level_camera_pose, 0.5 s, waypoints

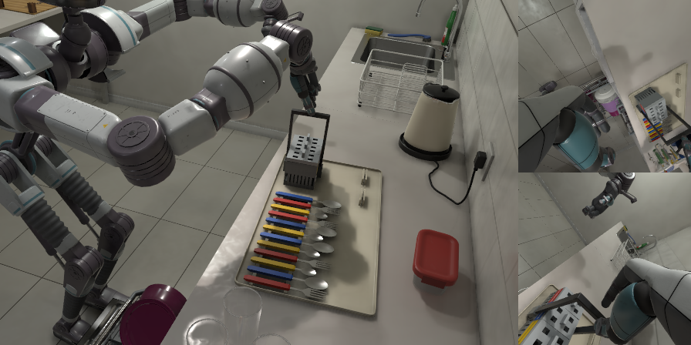R 188 560 1191, 37 93 -8, 23 -1 97, 11, tips 22 36 153, 23 80 155, 9 54 93. L 73 559 1511, -17 0 -99, -1 -100 0, 29, tips 22 -34 153, 30 -82 155, 6 -83 154. Base. Camera 1699, 4 56 83, 100 -7 0
R547640548537593492523499597011t500500500i500500500m500500500 L518640628483500401499400500029t500500500i500500500m500500500 B500500500

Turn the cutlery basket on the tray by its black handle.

R547645548537593492523499597011i499500500 Li500501500
